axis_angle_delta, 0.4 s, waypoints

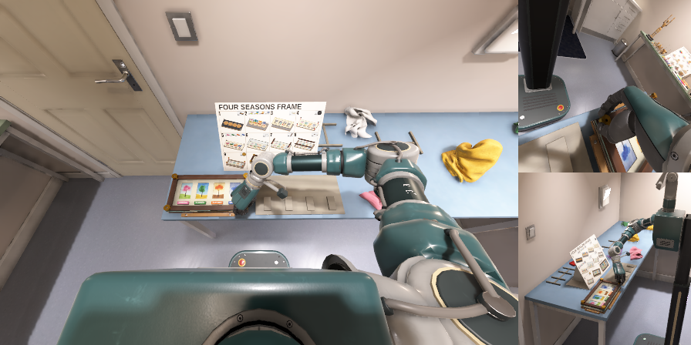R 312 46 834, 0 -1 -100, -67 74 -1, 13, tips 13 34 123, 22 57 123, 8 67 126, -10 41 58, -21 41 52. Base. Head 0 62. Camera 117 -4 1496, 47 0 -88, 0 -100 0

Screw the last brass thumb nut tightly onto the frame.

position: -0.1 0.5 0.2; rotation: 0.03 -0.01 -1.00 45.8; gripper: 0.3; thumb: 0.2 0.5 -0.1; index: 0.0 0.1 0.0; middle: -0.2 -0.9 -0.3; ring: 0.0 0.0 -0.1; little: 0.0 0.1 -0.1
base: 0.0 0.0 0.0
